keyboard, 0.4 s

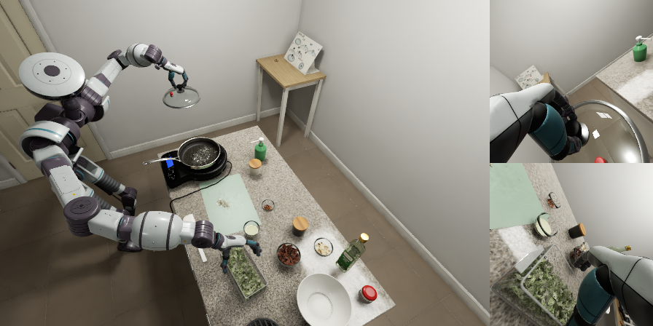R -5 1113 444, 26 85 -45, 86 1 51, 119, tips 21 -18 147, 30 137 147, 6 140 147. L -428 904 1550, 1 100 1, -93 1 -38, 32, tips 21 -29 153, 33 -83 155, 9 -81 155. Base. Camera 2128, 1 73 68, 100 -1 0

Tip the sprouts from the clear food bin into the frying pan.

R> f28 thumb 0 -6 -3 index 0 5 -1 middle 0 2 1 L> x15
